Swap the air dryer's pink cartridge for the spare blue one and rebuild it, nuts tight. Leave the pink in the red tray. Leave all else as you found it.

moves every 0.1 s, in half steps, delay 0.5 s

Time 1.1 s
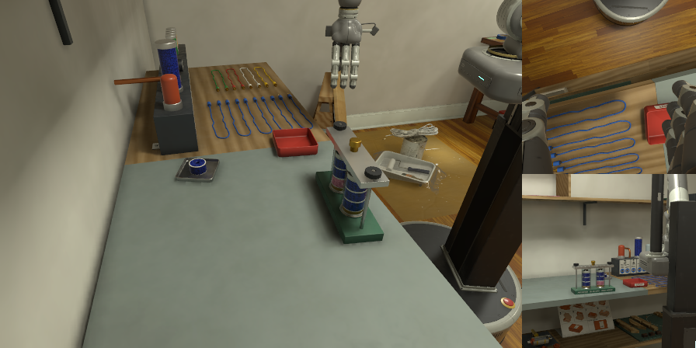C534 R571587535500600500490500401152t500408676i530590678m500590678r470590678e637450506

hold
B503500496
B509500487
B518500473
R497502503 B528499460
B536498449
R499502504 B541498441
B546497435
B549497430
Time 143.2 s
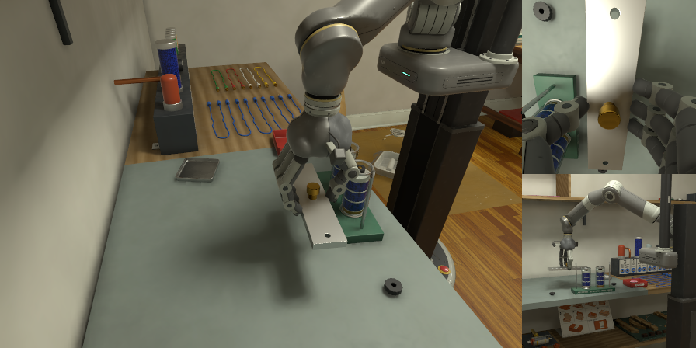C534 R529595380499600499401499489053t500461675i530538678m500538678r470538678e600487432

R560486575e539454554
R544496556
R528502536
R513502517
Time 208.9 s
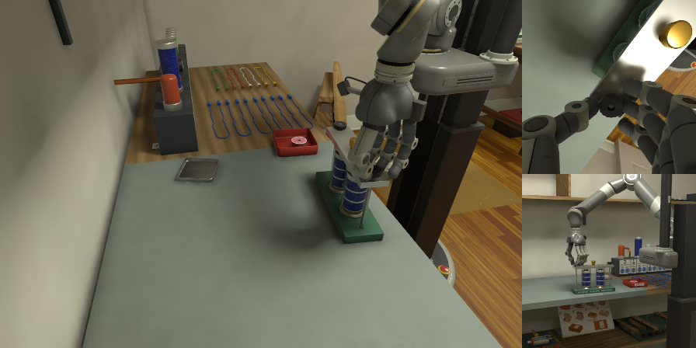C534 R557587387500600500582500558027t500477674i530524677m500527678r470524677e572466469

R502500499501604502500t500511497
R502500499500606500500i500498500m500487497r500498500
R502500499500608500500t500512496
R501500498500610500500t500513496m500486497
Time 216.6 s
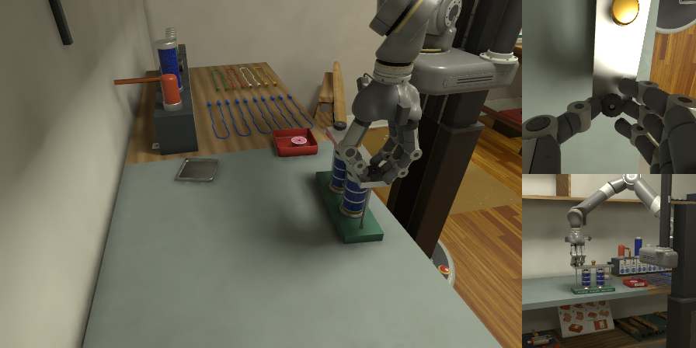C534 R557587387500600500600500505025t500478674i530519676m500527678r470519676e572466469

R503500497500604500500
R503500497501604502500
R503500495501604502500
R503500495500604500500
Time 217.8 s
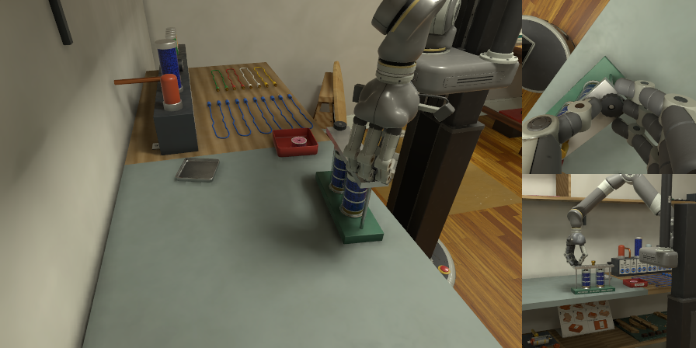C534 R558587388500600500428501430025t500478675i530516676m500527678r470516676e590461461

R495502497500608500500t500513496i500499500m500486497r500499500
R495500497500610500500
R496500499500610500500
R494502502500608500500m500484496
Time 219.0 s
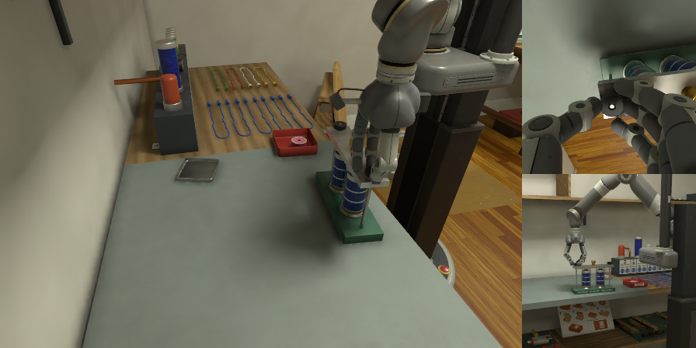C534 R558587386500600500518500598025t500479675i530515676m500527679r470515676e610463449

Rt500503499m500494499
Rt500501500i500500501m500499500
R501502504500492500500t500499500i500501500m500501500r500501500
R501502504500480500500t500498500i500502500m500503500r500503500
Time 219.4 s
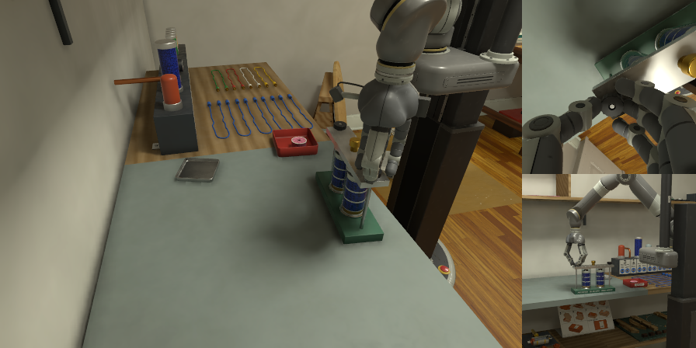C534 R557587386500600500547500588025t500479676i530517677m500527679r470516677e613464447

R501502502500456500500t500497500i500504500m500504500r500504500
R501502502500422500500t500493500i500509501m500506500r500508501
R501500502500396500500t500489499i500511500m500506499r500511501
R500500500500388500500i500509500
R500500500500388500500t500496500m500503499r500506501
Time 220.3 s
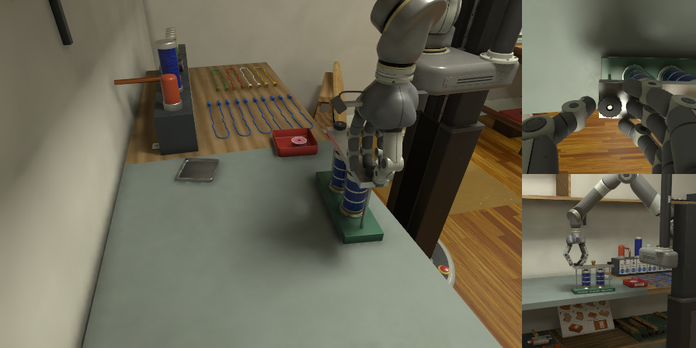C534 R558588387500600500481500598043t500468676i530527677m500534679r470527678e608462450

R500500500499392498500
R500498500499394498500
R499500502500394500500
R499500502500392500500
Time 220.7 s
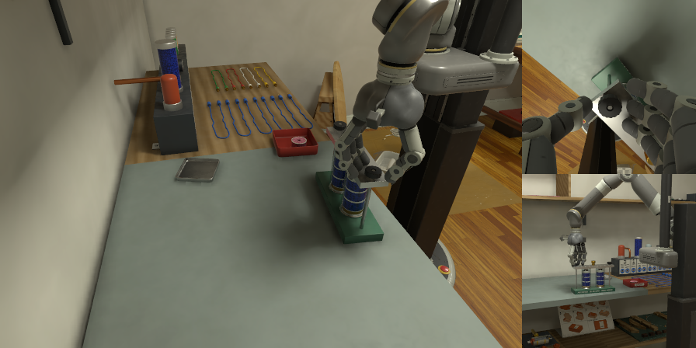C534 R558588387500600500413500550044t500466676i530531677m500533678r470531678e601461454

R500500500500392500500
R498500501500394500500
R499500502500394500500
R498498501500394500500
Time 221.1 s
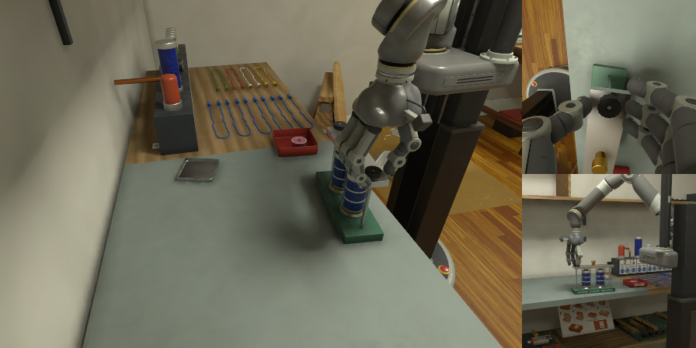C534 R558588387500600500404500471042t500466676i530532678m500532678r470531678e595461458

R500498500500394500500
R500500500502394499500
R498502501502394499500
R498500501500392500500
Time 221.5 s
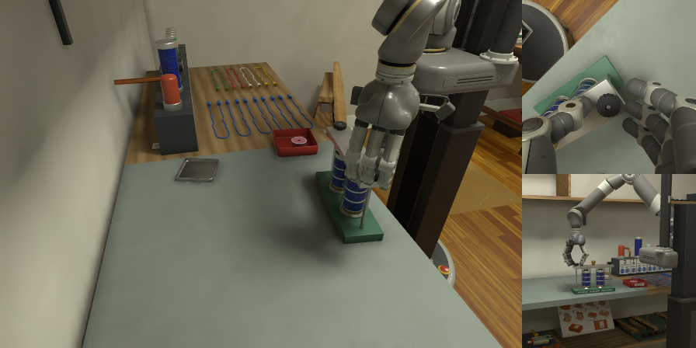C534 R558588387500600500457500410042t500466676i530532678m500532678r470531678e589461461

R500500500500392500500
R500500500500394500500
R499500498500394500500
R500500500500396500500
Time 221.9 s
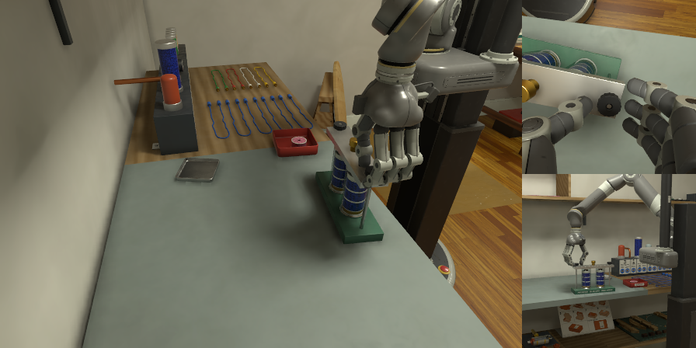C534 R558587387500600500537500407042t500466676i530531678m500531678r470531678e583462464

R500500500500398500500
R500500500500398500500
R499500498500412500500
R500500500502452499500
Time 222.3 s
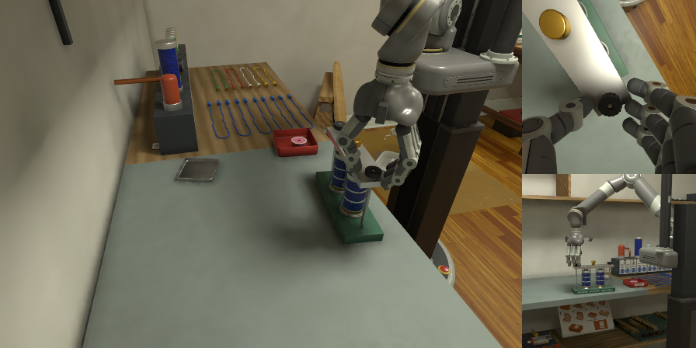C534 R557588387500600500593500464042t500466676i530531678m500531678r470531678e577464467

R501500502500486500500
R502500499
R500500500500500500500
R500500500
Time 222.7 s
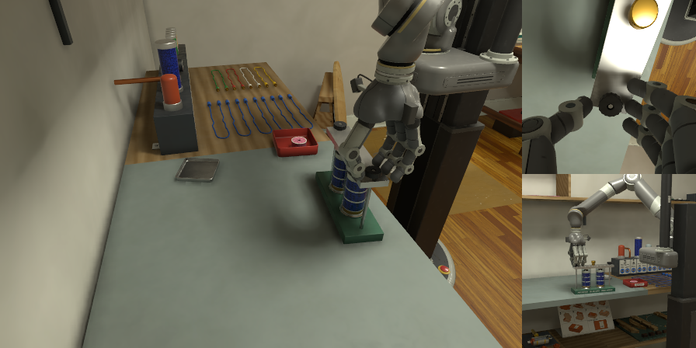C534 R557587387500600500591500540042t500466676i530531678m500531678r470531678e571467470

hold
R500500500500502500500t500506500i500493500m500494500r500494500
Rt500509500i500492500m500492500r500492500
R500500500500508500500t500505498i500497499m500498499r500497499
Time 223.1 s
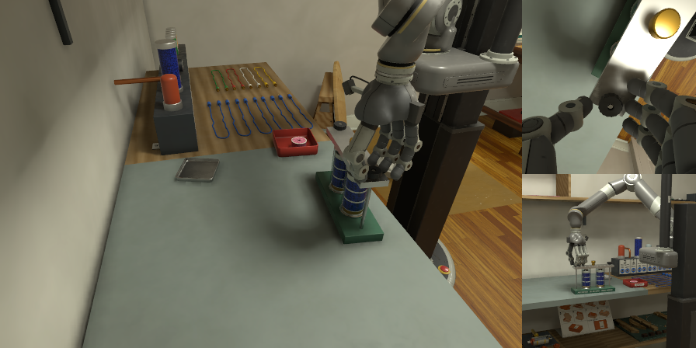C534 R557588387500600500585500552042t500466676i530531678m500531678r470531678e569467471

R500500500500522500500t500504500i500496500m500501500r500496500
R498498501500540500500t500505500i500495500m500501500r500495500
R499500502500570500500t500503500r500496500
R499500502500594500500t500504500i500496500r500496500
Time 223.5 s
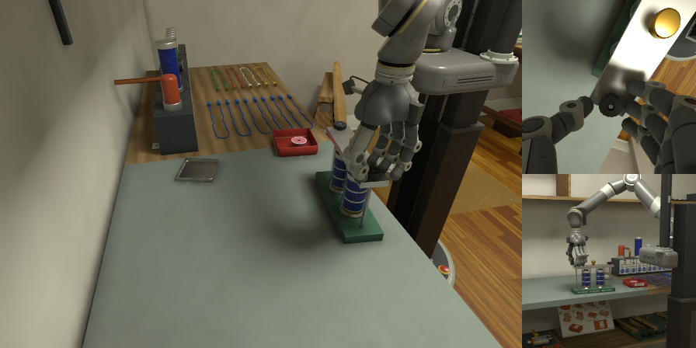C534 R557588387500600500585500552036t500469676i530528678m500529678r470529678e569468471

R501500502500602500500t500504498i500498499m500497499r500499499
R501500502500604500500t500510496i500496498m500494498r500496498
R503500503500604500500t500513495i500494498m500492498r500495498
R503498503500604500500
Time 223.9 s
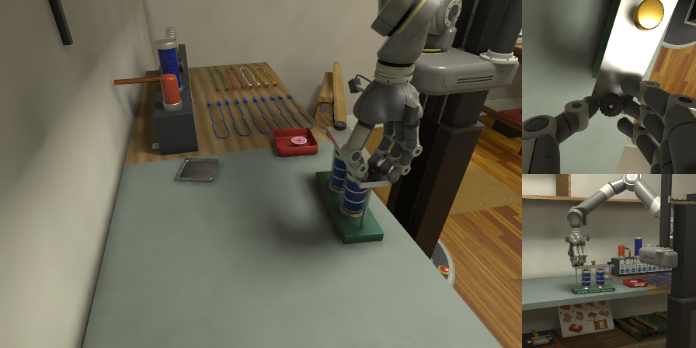C534 R557588387500600500595500530030t500475676i530522678m500528678r470523678e570467470

R504498501500604500500t500512496i500496499m500491498r500496499
R506498500500604500500t500512496m500490498
R506498498500604500500
R505498497500604500500i500499500r500498500
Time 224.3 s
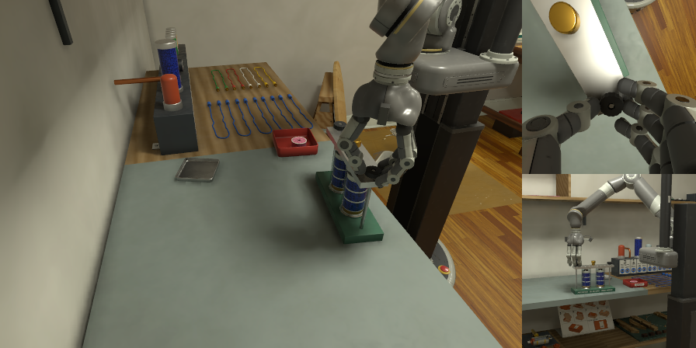C534 R557588387500600500589500454026t500478675i530518677m500527677r470519677e576465468

R505498497500606500500i500499500m500489498
R505498495500608500500t500513496
R503498495500608500500
R502498493500608500500t500512496m500491497
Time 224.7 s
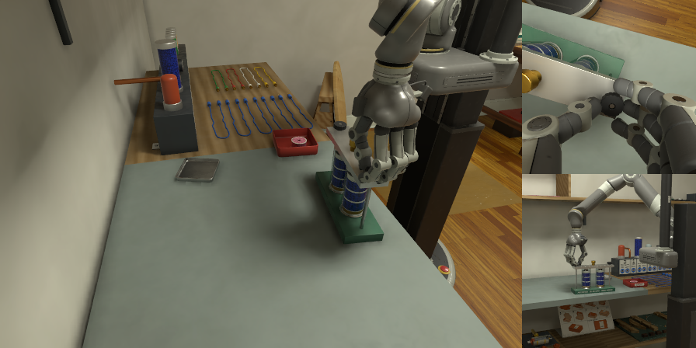C534 R557588388500600500528500404025t500479675i530514676m500527678r470515676e582462465

R502500493501610502500t500511496r500501500
R500500492501610502500t500510497i500501501m500492498r500502501
R498498492498608501500t500509497
R498500492498608501500i500501500
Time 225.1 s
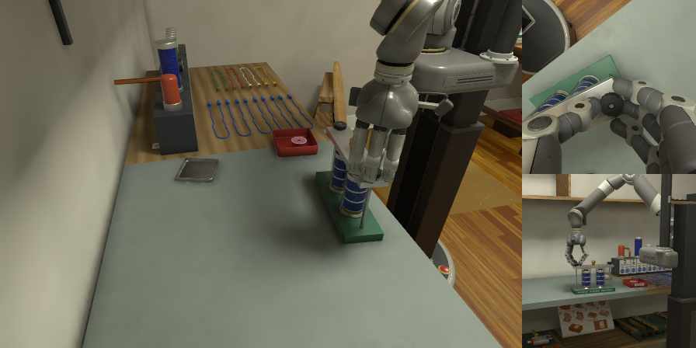C534 R558588388500600500449501414025t500478675i530513676m500527678r470513676e588461462

R496500493500608500500t500508497i500501500m500493498r500501500
R496500493501610502500t500507497r500501500
R495500495501610502500i500501500
R493498498500608500500
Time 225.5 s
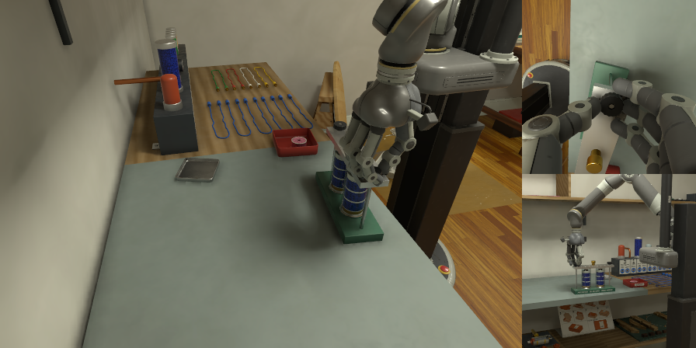C534 R559588388500600501402500480025t500478675i530513676m500527678r470514676e594460459

R493500498500608500500t500509497m500491498
R493500498501610502500t500510497i500499500r500499500
R494498500501610502500
R494500502501608502500t500510497i500498500m500489498r500498500
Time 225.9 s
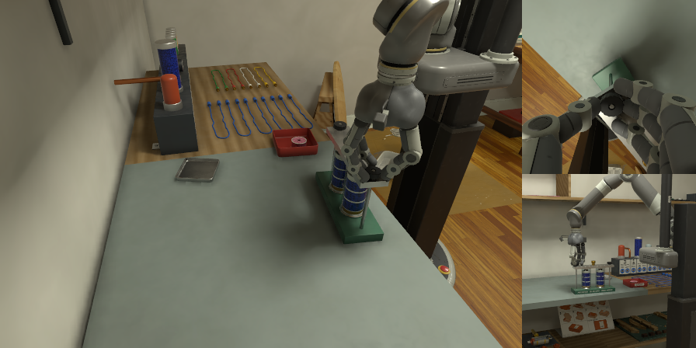C534 R559588387500600500420500560026t500478675i530514676m500528678r470515676e600461455

R495500503500608500500m500489497
R495500505500608500500t500508497m500490498
R497500505500576500500t500507498i500501500m500491498r500501500
R497500505501532502500t500505498i500502500m500492498r500502500
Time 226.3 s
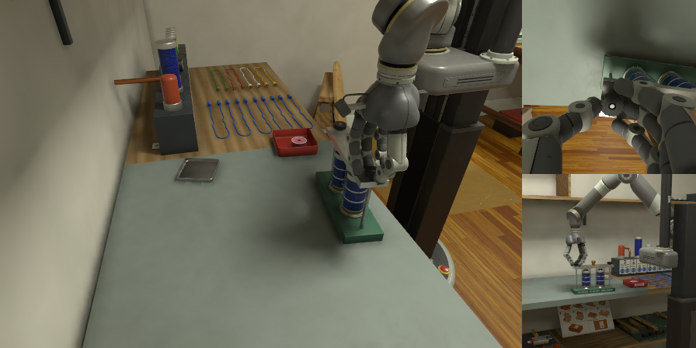C534 R558588386500600500491500600025t500479675i530514676m500528678r470515676e607462451

R499500504t500504499i500503501m500493498r500503501
Rt500504499
Rt500504499
Rt500502500i500499500m500497500r500499500
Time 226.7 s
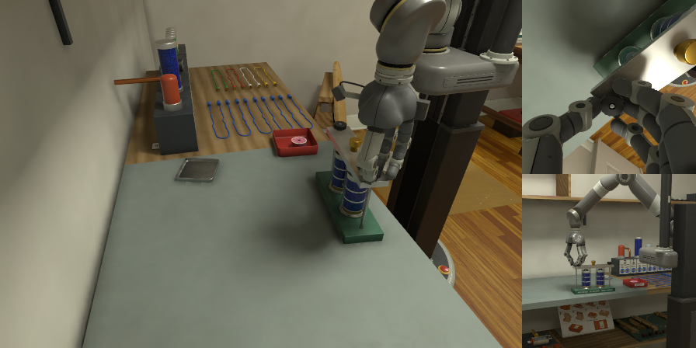C534 R557588386500600500565500576025t500479675i530513676m500528679r470514676e614464447

R499500504500498500500t500500499i500499499m500501500r500499499
R499500504500490500500t500499499i500501499m500502500r500501499
R499500504500478500500t500498500i500503500m500503500r500503500
R501500502500446500500t500497500i500505500m500504500r500505500
R502500499500410500500t500490500i500513501m500509500r500512501
R502500499502390499500t500489499i500513501m500508499r500512501
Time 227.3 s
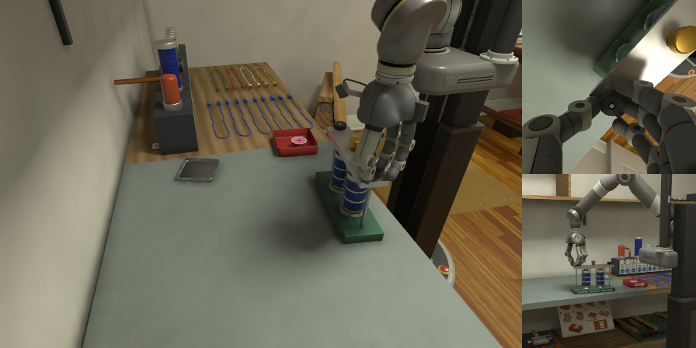C534 R557588386500600500570500571027t500478676i530515677m500528679r470516677e616465446

R501500502502384499500t500492500r500509501
R500500500499386498500t500497500i500505501m500501500r500505501
R500498500499390498500m500497500
R501500502500392500500t500501500m500494500
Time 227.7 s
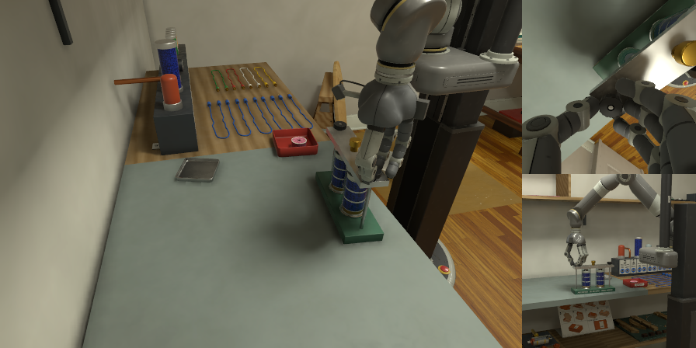C534 R557588387500600500553500585032t500475676i530518677m500530679r470518677e614464447

R502500501500392500500
R502500501499392498500
R501498502499390498500
R499498502500390500500m500499500
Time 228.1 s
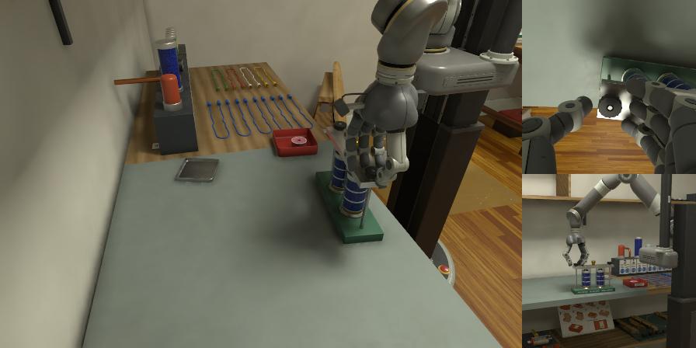C534 R558588387500600500470500595049t500466676i530530678m500538678r470530678e606462451

R500500500500392500500
R500500500499392498500
R498500501499390498500
R499500502500390500500
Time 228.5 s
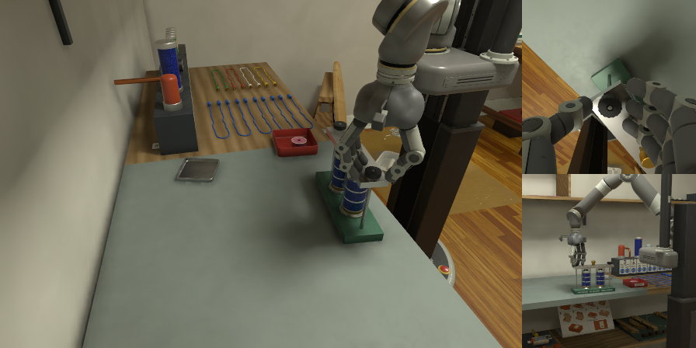C534 R558588387500600500409500542043t500466676i530531678m500533678r470531678e600461455

R501500502500392500500
R500500500500392500500
R498500501500394500500
R499500502500394500500
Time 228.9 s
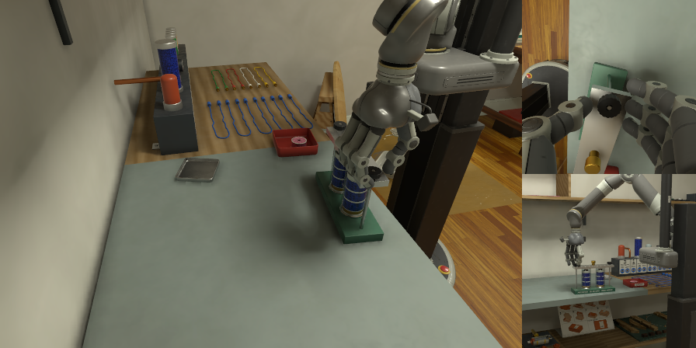C534 R558588387500600500408500460042t500466676i530531678m500532678r470531678e593461459

R501500502500396500500
R500500500500398500500
R498500499502396499500
R498500499502396499500
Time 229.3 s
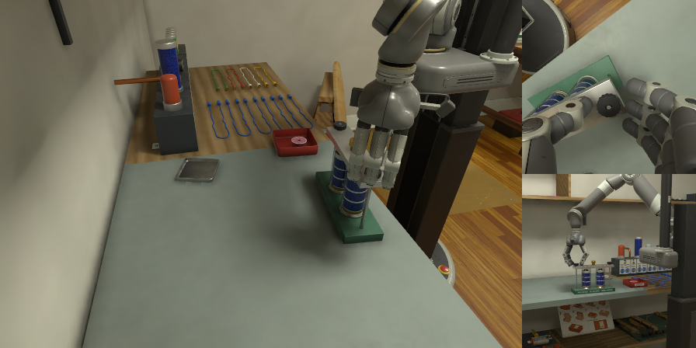C534 R558588387500600500469500405042t500466676i530531678m500532678r470531678e587461462

R500500500499396498500
R500500500499396498500
R500500500500412500500
R500500500500454500500
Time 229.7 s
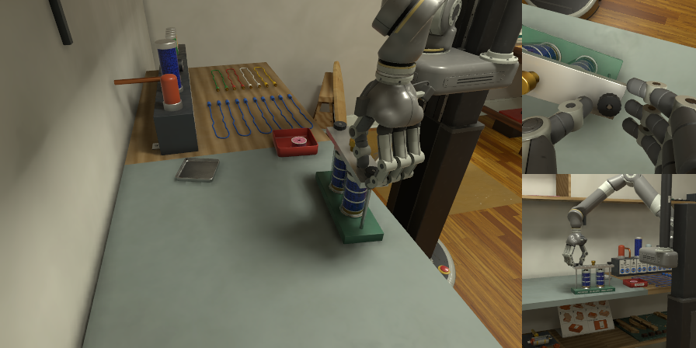C534 R558588387500600500547500412042t500466676i530531678m500532678r470531678e581462465

R500500500500488500500
hold
hold
R500500500500502500500t500507500i500493500m500493500r500493500
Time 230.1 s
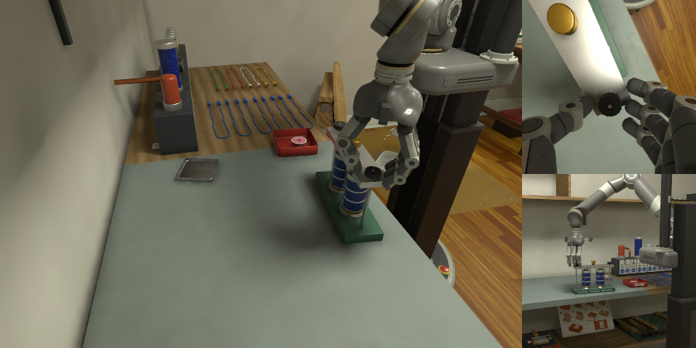C534 R557588387500600500596500473042t500466676i530531678m500532678r470531678e575465468

R500500500500506500500t500506500i500496500m500496500r500496500
R501500502500518500500t500505499i500497499m500498499r500497499
R499498502500536500500t500509497i500495498m500495498r500495498
R499500502500566500500t500514495i500492498m500491498r500492498
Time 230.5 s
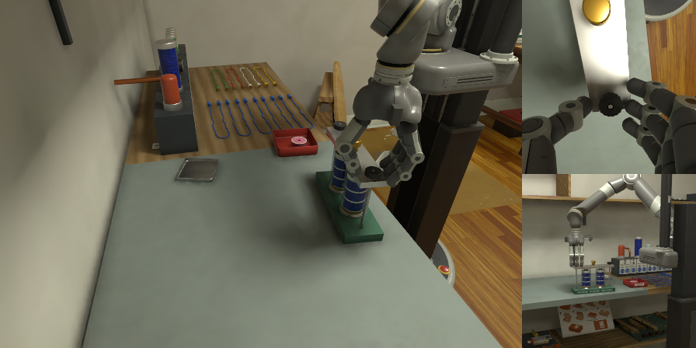C534 R557588387500600500600500493042t500466676i530531678m500532678r470531678e573466469

R501500502500592500500t500513496i500492499r500492499
R502500501500604500500m500492498
R502500501500608500500t500510497i500496499m500490498r500496499
R504500499500608500500t500510497m500489497
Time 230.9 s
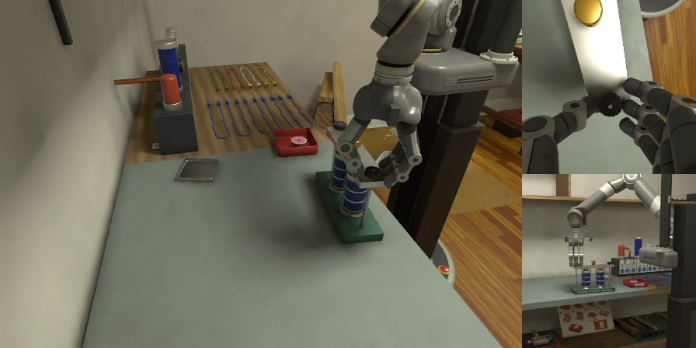C534 R557588387500600500598500483032t500472675i530526678m500528678r470526678e574465469

R504500499500606500500
R503500497500606500500t500511497i500499500m500489498r500499500
R501500498500606500500i500499500
R501500498501606502500r500499500
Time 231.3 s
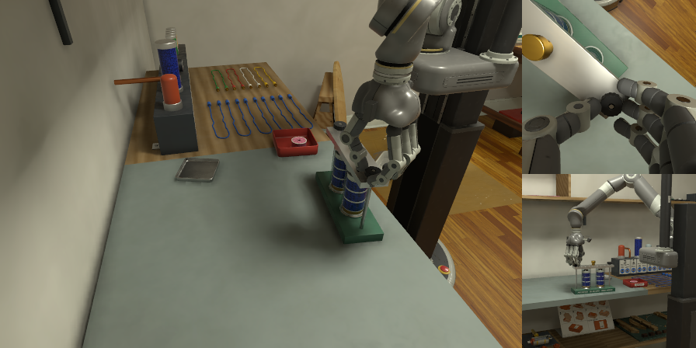C534 R557588388500600500564500423025t500478674i530518676m500527678r470518676e578463467

R501500496501606502500t500512496i500498500m500488497r500498500
R501500496500606500500
R501500496500606500500
R499500496500608500500
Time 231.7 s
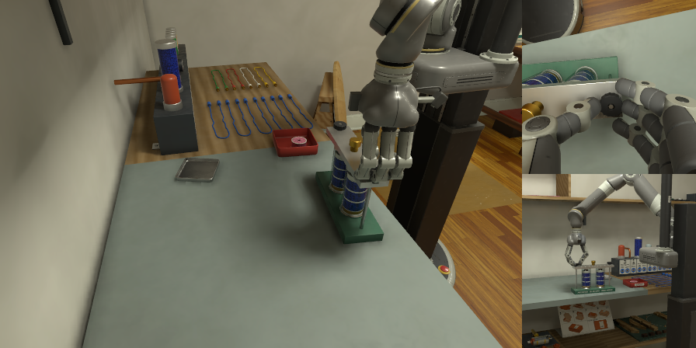C534 R558588388500600500487500401025t500477674i530516676m500526678r470516676e584462464

R498500494500606500500t500512496m500487497
R498500494500606500500
R497500497501606502500
R497502497501608502500
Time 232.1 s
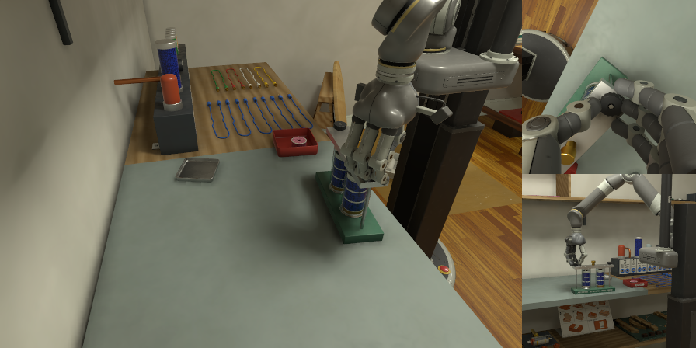C534 R558588388500600500419500441025t500478675i530514676m500526678r470515676e591461461

R497502497500608500500
R495500497500606500500
R496502499501606502500
R496502499501608502500
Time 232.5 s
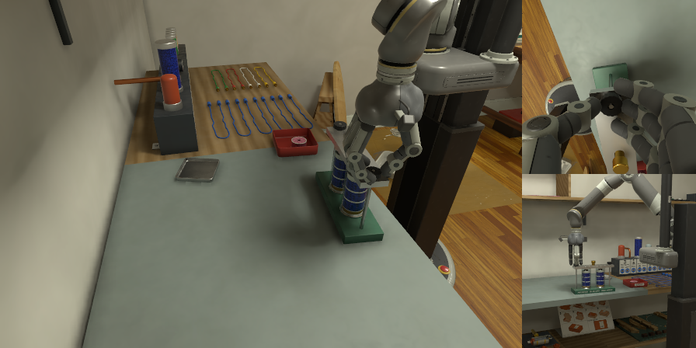C534 R559588387501600500402501519025t500478675i530514676m500526679r470514676e597461457

R494502502500608500500t500512496i500499500m500485496r500499500
R494502502500606500500
R497500503500598500500
R501502502500562500500
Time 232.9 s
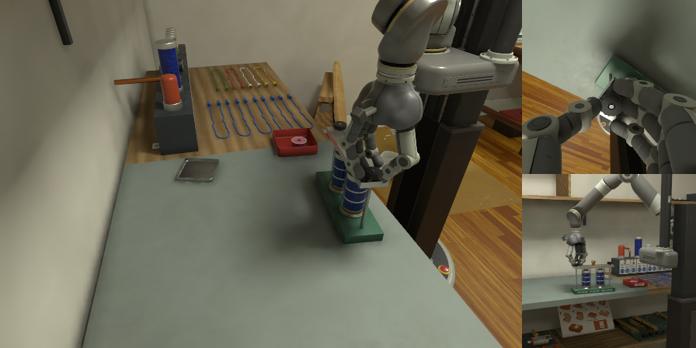C534 R558588386501600500447500585025t500478675i530514676m500527679r470514676e603461453

R501502502500522500500t500510496
Rt500509497i500501500m500486495r500501500
hold
Rt500507498m500489497
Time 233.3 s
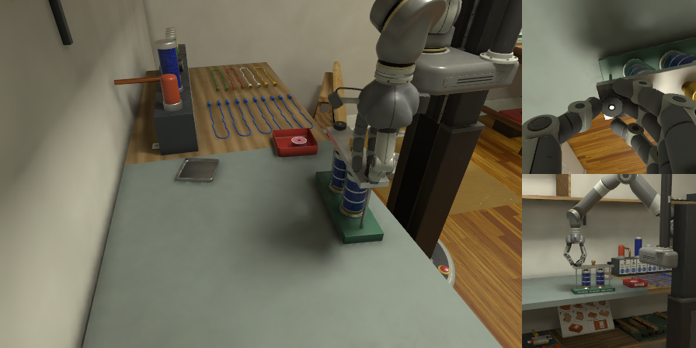C534 R557587386500600500525500597025t500479675i530513675m500527679r470514675e609463449

Rt500502499i500499500m500496499r500499500
Rt500499500i500501500m500501500r500501500
Rt500498500i500502500m500502500r500502500
Rt500497500i500504500m500503500r500504500
Rt500496500i500505500m500504500r500505500
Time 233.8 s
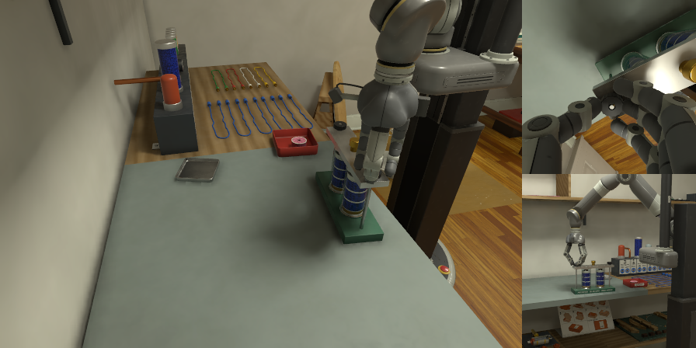C534 R557587386500600500542500591025t500478675i530514676m500527679r470514676e612463448

Rt500490500i500513501m500506499r500512501
R500498500i500512502m500502499r500512502
Ri500510502m500500499r500510502
Rt500498501m500498500
Ri500503501r500503501
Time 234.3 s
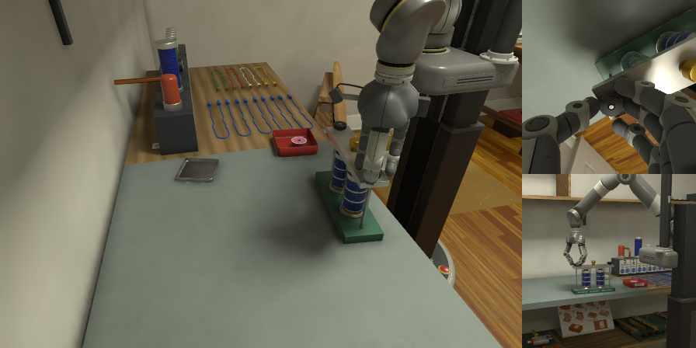C534 R557588386500600500542500591031t500475675i530517675m500530679r470517675e612463448

hold
R500496500
R500478500500496500500
R499460504500484500500
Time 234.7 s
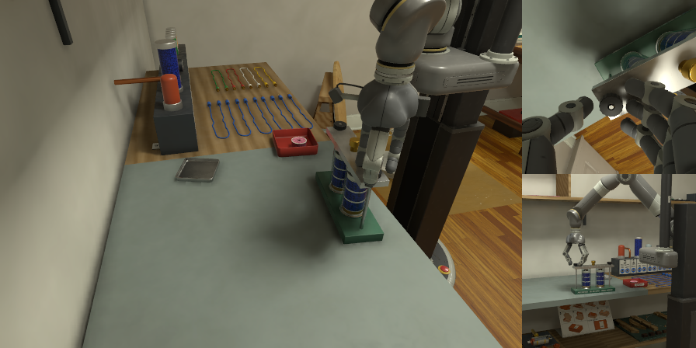C534 R557588387500600500542500591043t500467675i530529677m500533678r470529677e612463448

R498450515500454500500
R497450528500424500500
R495458545500408500500
R493470558500402500500
R492480564500402500500
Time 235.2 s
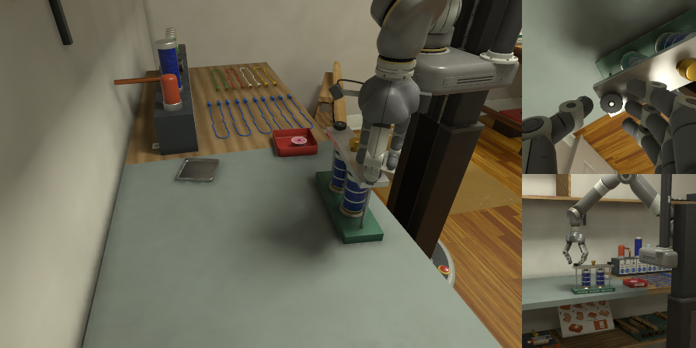C534 R557584386500600500540500592041t500467676i530531678m500532678r470531678e612463449

R492486564502404499500
R492492564502404499500
R492496564500404500500
R492498564500406500500
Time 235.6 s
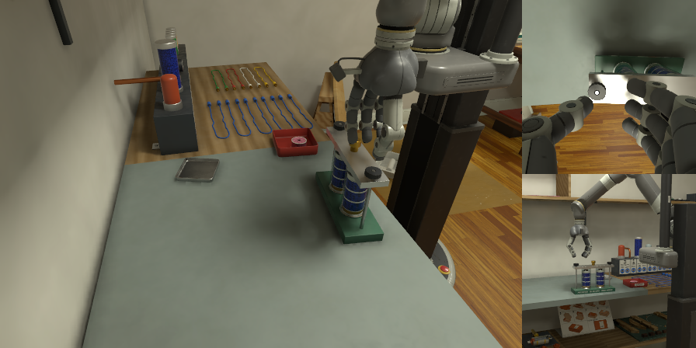C534 R557575394500600500482500598041t500467676i530531678m500532678r470531678e610455459

R492500564502406499500
R494502562502408499500
R493506560502410499500
R493508560500412500500
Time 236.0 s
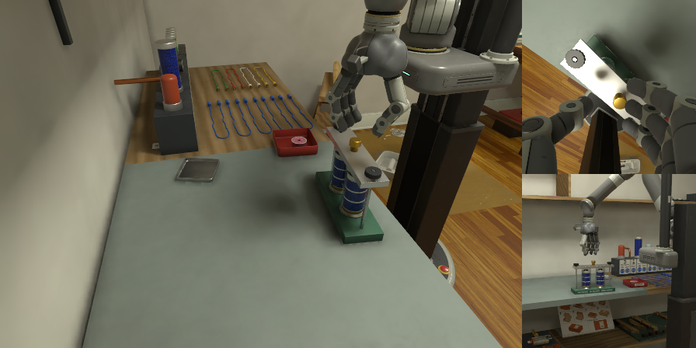C534 R555572408500600500420500560041t500467676i530531678m500532678r470531678e607449472

R493512560500414500500
R493516558502412499500
R495524551502412499500
R495536543500412500500
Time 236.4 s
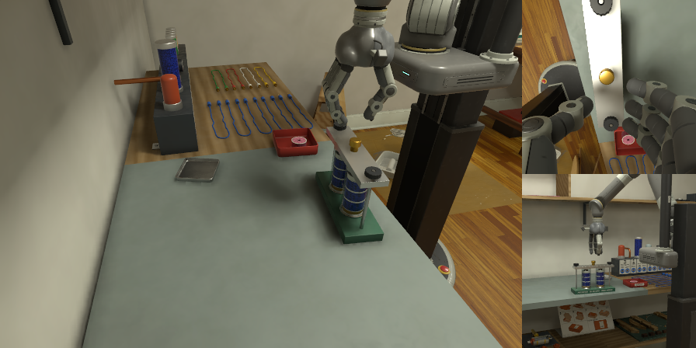C534 R554572422500600500400500493041t500467676i530531678m500532678r470531678e606445482

R496542532500422500500
R498540517502446499500
R500534506502470499500
R500528500500488500500
